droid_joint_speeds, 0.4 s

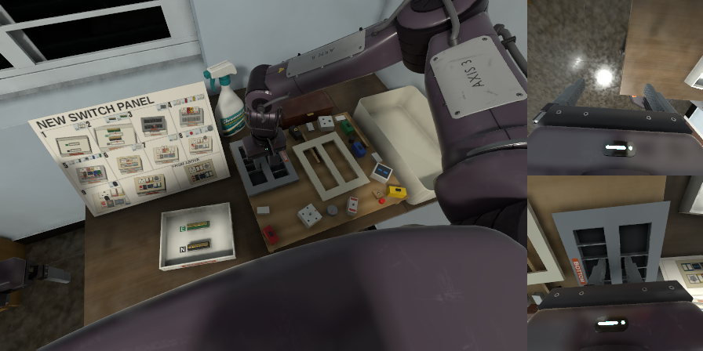R joints 96 28 -127 90 -55 5 -28, 492 -160 77, 0 0 -100, 0 100 0, 34. L joints 95 92 -114 115 -72 -8 112, 332 421 127, 0 0 -100, 0 -100 0, 110. Torso joints 746. Base. Head -20 60. Camera 118 -21 700, 47 -17 -87, -34 -94 0

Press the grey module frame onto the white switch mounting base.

[0.00, 0.00, 0.00, 0.00, 0.00, 0.00, 0.00, 1.00, 0.00, 0.00, 0.00, 0.00, 0.00, 0.00, 0.00, 0.00, 0.000, 0.000, 0.000, 0.000, 0.00, 0.00]
